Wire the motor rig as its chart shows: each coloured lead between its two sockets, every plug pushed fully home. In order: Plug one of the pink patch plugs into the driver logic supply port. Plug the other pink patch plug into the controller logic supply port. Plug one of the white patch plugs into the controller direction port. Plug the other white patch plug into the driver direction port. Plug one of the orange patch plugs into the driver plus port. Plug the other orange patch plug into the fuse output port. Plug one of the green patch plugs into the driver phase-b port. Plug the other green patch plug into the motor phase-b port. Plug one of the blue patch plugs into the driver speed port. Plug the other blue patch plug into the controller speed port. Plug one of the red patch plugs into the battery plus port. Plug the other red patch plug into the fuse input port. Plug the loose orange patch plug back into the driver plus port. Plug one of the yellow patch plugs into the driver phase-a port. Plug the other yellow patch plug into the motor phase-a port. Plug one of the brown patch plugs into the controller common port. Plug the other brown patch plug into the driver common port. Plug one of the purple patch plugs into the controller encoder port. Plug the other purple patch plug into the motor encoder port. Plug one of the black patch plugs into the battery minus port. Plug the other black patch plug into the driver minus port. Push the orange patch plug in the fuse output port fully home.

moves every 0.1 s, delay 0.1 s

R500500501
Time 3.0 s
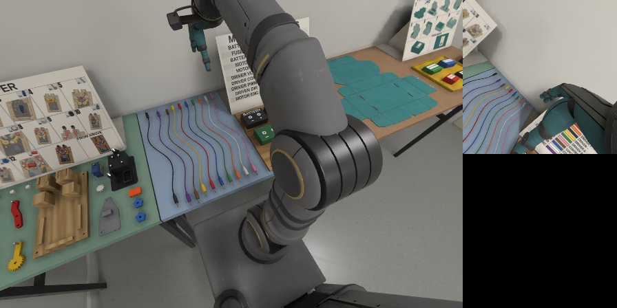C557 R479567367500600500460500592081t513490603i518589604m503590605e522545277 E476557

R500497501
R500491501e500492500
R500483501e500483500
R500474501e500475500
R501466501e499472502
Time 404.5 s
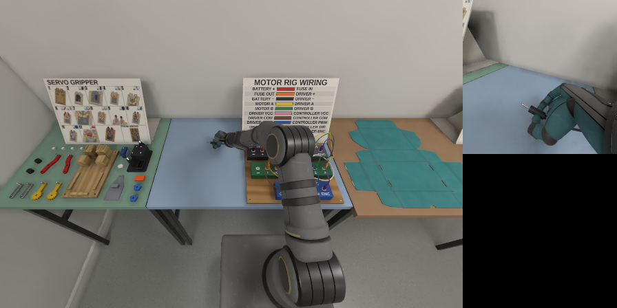C552 R480663397438578498498500600002t515527590i516546592m506537554e535575318 E500552

R504434497510501485500t501509496i501491495
R510428492514502475500t501510496i500490495
R516429485517503467500t502512495i501489494
R526438478516505462500t502514493i502487492
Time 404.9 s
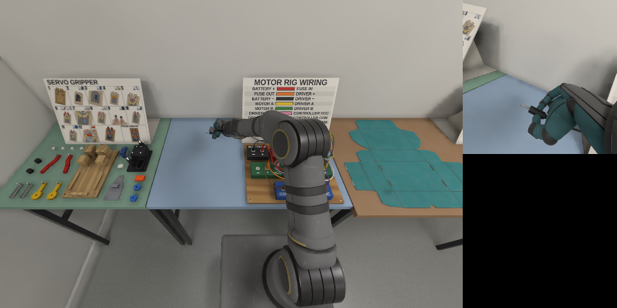C552 R483642396456589510498488599002t514527590i518546592m506538553e534561307 E500552

R533449472514506460500t502515492i501486490
R540461468511507458500t503517491i503484489
R543472466508508457500t503518490i503483488
R545480464505508456500
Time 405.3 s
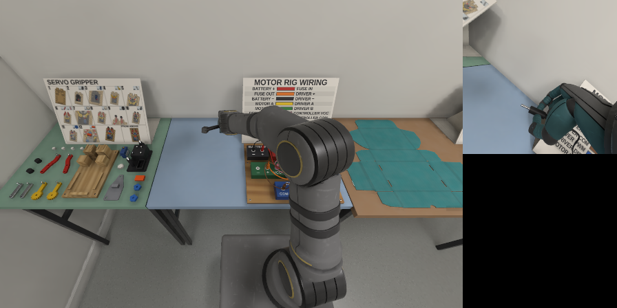C552 R493629389492597524497476597001t514528590i516545592m506538553e533552295 E500552

R545486464502509455500i504483488
R546491464499509455500
R546496465497510455500
R546501465495510456500
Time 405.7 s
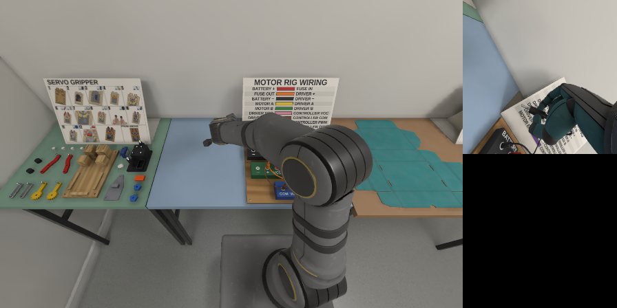C552 R510624377543587525494476597001t514528590i516545592m506538553e532547285 E500552

R546506465492510456500
R544513466489510457500
R542521468487510459500
R535535474489508467500
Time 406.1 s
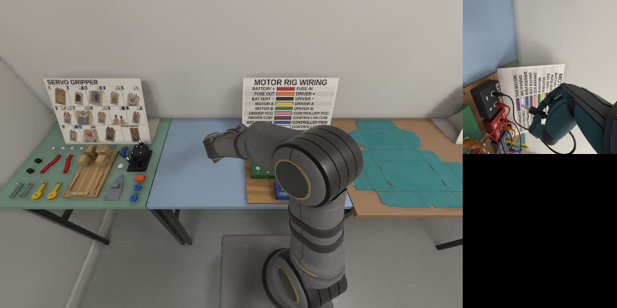C552 R523626367576564514495485599001t514528590i516545592m506538553e530548286 E500552

R527545481491506476500
R517546488t504516492i504485489m500500499
R509539494t503512494i503488492
R504525497t503509496i502491494
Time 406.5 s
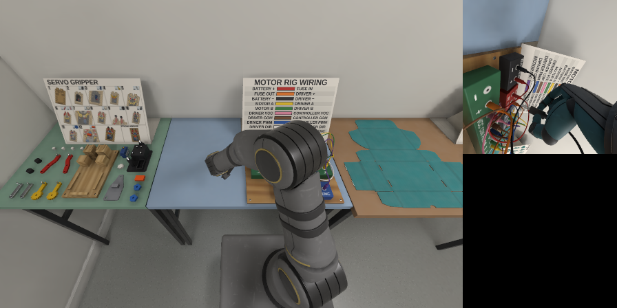C552 R532638361590543504498495600001t515528590i516545592m506538553e524554295 E500552

Rt502511495i502489493
Rt501508497i502492495
Ri502491495
hold
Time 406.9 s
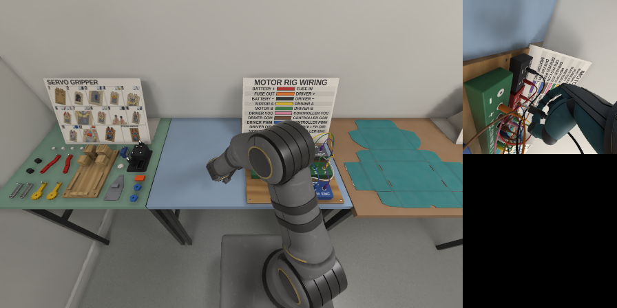C552 R532642360590543503499495600002t515527590i519546592m506538552e522557299 E500552

Ri499491494
hold
hold
hold
